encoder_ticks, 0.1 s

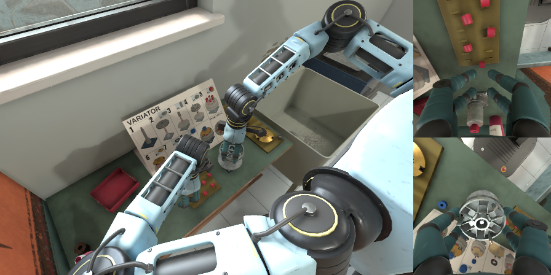R joints 106 -1 -117 94 -74 63 139, 381 65 101, 0 0 -100, -62 78 0, 70, tips 19 -43 131, 19 42 131, -19 42 131, -19 -43 131. L joints 66 71 -89 129 -116 89 -123, 353 288 56, 2 21 -98, -100 7 0, 18, tips 19 17 131, 19 -17 131, -19 -17 131, -19 17 131. Torso joints 654. Base. Camera 99 391 684, 50 -38 -78, -59 -80 1
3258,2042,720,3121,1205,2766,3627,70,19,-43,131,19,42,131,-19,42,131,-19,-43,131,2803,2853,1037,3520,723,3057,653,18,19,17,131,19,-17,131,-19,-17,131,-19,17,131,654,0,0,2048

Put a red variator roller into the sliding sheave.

3255,2040,716,3119,1202,2762,3629,55,19,-27,130,19,17,128,-19,17,128,-19,-18,128,2803,2854,1037,3520,723,3057,653,18,19,17,132,19,-17,132,-19,-17,132,-19,17,131,654,0,0,2048
